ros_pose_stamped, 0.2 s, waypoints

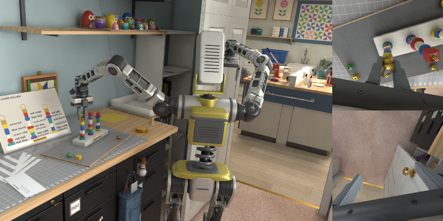R 471 -172 394, 0 0 -100, 0 100 0, 110. L 179 664 164, 0 0 -100, 65 -76 0, 21. Base. Camera -1425 215 719, 96 -1 -29, 1 -100 7
right_pose: {position: {x: 0.4708, y: -0.1724, z: 0.3940}, orientation: {x: 0.000, y: 1.000, z: 0.000, w: 0.000}}
right_gripper: {position: 0.1100}
left_pose: {position: {x: 0.1792, y: 0.6644, z: 0.1644}, orientation: {x: -0.938, y: -0.347, z: 0.001, w: 0.000}}
left_gripper: {position: 0.0214}
base: {forward: 0.0000, left: 0.0000, turn_left: 0.000}

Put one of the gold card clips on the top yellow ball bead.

right_pose: {position: {x: 0.4708, y: -0.1734, z: 0.3932}, orientation: {x: 0.000, y: 1.000, z: 0.000, w: 0.000}}
left_pose: {position: {x: 0.1789, y: 0.6642, z: 0.1608}, orientation: {x: -0.938, y: -0.347, z: 0.001, w: 0.001}}
left_gripper: {position: 0.0000}
